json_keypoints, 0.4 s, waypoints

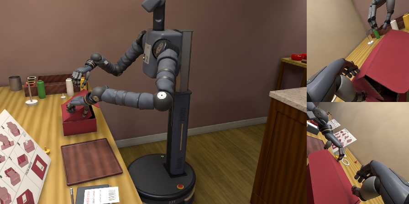R 528 -9 986, 28 31 -91, 65 63 42, 17, tips 15 32 124, 21 65 125, 4 63 125, -12 62 122, -28 64 109. L 553 196 904, 18 -33 -93, -73 59 -34, 52, tips 15 -13 124, 21 -81 125, 4 -80 125, -12 -81 122, -28 -83 109. Base. Camera 554 1522 1480, -28 -88 -37, -96 29 2
{"right": {"points": [493.8, -46.7, 1095.2, 515.7, -21.1, 978.6, 539.6, 2.2, 994.0], "thumb": [15.4, 32.0, 124.0], "index": [20.5, 65.0, 125.3], "middle": [3.9, 62.7, 125.1], "ring": [-12.3, 62.1, 121.8], "little": [-27.7, 64.3, 109.2]}, "left": {"points": [531.7, 235.3, 1015.8, 526.5, 217.5, 891.8, 579.2, 174.9, 916.7], "thumb": [14.9, -13.5, 124.1], "index": [21.5, -81.1, 125.4], "middle": [3.8, -80.2, 125.1], "ring": [-12.3, -80.8, 121.6], "little": [-27.5, -83.0, 109.2]}, "base": [0.0, 0.0, 0.000]}

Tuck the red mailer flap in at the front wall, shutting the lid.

{"right": {"points": [410.7, 22.0, 1069.5, 461.6, 60.1, 967.2, 474.4, 69.7, 979.2], "thumb": [16.3, 46.6, 120.1], "index": [20.5, 54.9, 123.4], "middle": [3.9, 56.5, 124.1], "ring": [-12.4, 59.8, 121.9], "little": [-27.8, 61.8, 109.3]}, "left": {"points": [532.6, 238.8, 1011.7, 528.7, 218.9, 888.2, 580.0, 176.9, 913.8], "thumb": [14.9, -13.6, 124.2], "index": [21.4, -77.1, 125.4], "middle": [3.9, -80.3, 125.1], "ring": [-12.2, -81.0, 121.7], "little": [-27.6, -83.1, 109.2]}}
